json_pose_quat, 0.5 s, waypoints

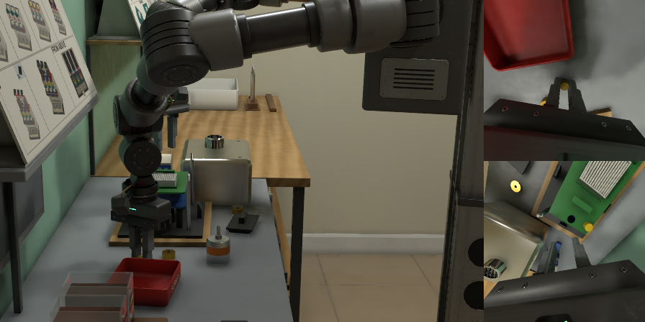R 587 -99 922, 0 0 -100, 55 84 0, 30. L 537 231 775, 0 0 -100, 95 -31 0, 16. Base. Camera 101 1509 1333, 18 -95 -26, -98 -19 2
{"right": {"position": [0.587, -0.099, 0.922], "rotation": [0.001, -0.287, -0.958, -0.001], "gripper": 0.030}, "left": {"position": [0.537, 0.231, 0.775], "rotation": [0.002, -0.810, -0.586, 0.000], "gripper": 0.016}, "base": [0.000, 0.000, 0.000]}

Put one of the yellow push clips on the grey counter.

{"right": {"position": [0.588, -0.099, 0.922]}, "left": {"position": [0.536, 0.231, 0.774], "rotation": [0.002, -0.807, -0.590, 0.000], "gripper": 0.030}}
